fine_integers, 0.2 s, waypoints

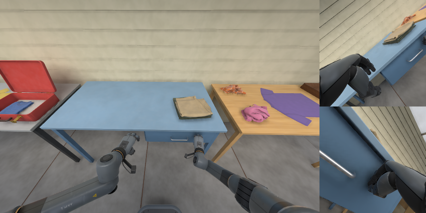R 602 -298 710, 68 -22 -69, 69 -11 72, 0, tips 16 39 123, 24 49 124, 6 48 123, -13 51 121. L 428 142 928, 34 -8 -94, -92 18 -35, 46, tips 17 -15 123, 26 -78 125, 6 -78 125, -15 -79 121. Base. Head 0 43. Camera 131 0 1506, 73 0 -68, 0 -100 0
60190,-29807,71045,18684,15217,5557,0,1579,3856,12304,2366,4902,12377,560,4792,12321,-1295,5131,12118,42782,14221,92802,-18363,22417,-4112,4627,1694,-1541,12348,2639,-7814,12474,560,-7822,12456,-1543,-7863,12081,0,0,0,-3,7499

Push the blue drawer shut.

60547,-29804,70938,18696,15220,5559,41,1666,4196,12256,2378,5037,12398,560,4938,12403,-1346,5196,12118,42870,14178,92730,-18370,22426,-4099,4637,1703,-1514,12347,2629,-7814,12474,560,-7822,12454,-1577,-7842,12079,5,-1,1,-6,7501
